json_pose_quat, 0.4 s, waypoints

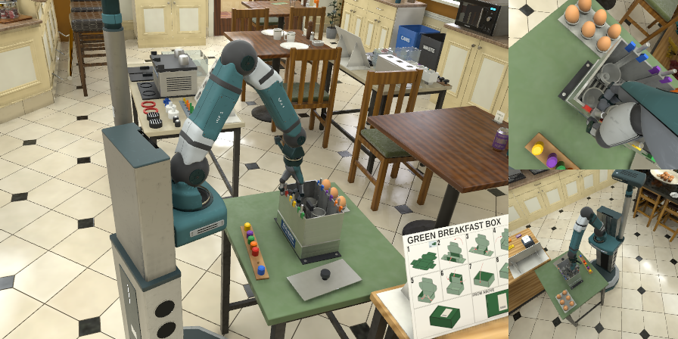R 416 4 168, -54 20 -82, 77 -27 -57, 26, tips 19 57 114, 23 78 96, 4 120 123. Base. Camera -440 -996 1033, 51 69 -51, 82 -57 5
{"arm": {"position": [0.416, 0.004, 0.168], "rotation": [0.249, -0.779, -0.551, 0.169], "gripper": 0.026, "thumb": [0.019, 0.057, 0.114], "index": [0.023, 0.078, 0.096], "middle": [0.004, 0.120, 0.123]}, "base": [0.000, 0.000, 0.000]}

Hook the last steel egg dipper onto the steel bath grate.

{"arm": {"rotation": [0.248, -0.778, -0.552, 0.169], "gripper": 0.033, "thumb": [0.018, 0.049, 0.118], "index": [0.023, 0.076, 0.096]}}
